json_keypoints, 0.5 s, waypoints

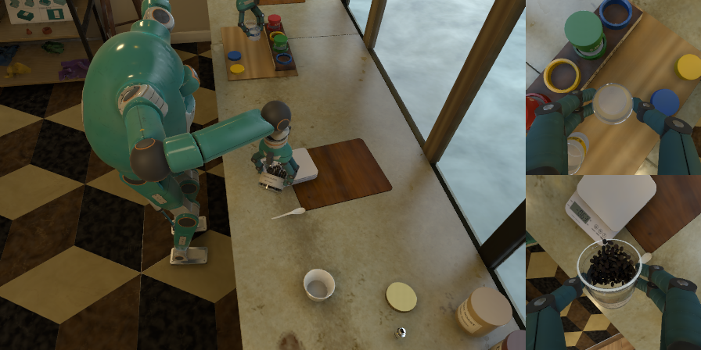R 399 -428 131, 3 5 -100, 87 -49 1, 62, tips 0 -43 145, 12 37 146, -12 36 146. L 411 400 88, 26 -32 -91, -79 -61 -1, 44, tips 0 31 145, 12 -30 146, -12 -30 146. Base. Camera 283 -1107 983, 7 62 -78, 99 -10 1
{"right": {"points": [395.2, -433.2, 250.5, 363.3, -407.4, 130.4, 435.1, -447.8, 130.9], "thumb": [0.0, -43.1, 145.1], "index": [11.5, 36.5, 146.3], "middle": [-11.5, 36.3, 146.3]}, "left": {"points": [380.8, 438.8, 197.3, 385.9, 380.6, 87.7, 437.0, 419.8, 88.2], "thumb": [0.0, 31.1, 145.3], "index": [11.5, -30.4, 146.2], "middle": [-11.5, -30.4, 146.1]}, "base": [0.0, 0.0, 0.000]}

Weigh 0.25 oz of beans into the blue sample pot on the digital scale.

{"right": {"points": [395.7, -433.2, 250.6, 369.9, -411.0, 130.6, 428.9, -444.3, 130.9], "thumb": [0.0, -3.7, 133.3], "index": [11.5, 4.4, 137.3], "middle": [-11.5, 4.1, 137.3]}, "left": {"points": [397.2, 240.7, 214.1, 408.1, 187.1, 104.5, 447.3, 217.1, 104.8], "thumb": [0.0, 20.0, 143.1], "index": [11.5, -21.9, 144.4], "middle": [-11.5, -21.7, 144.3]}, "base": [0.1, 0.1, 0.000]}
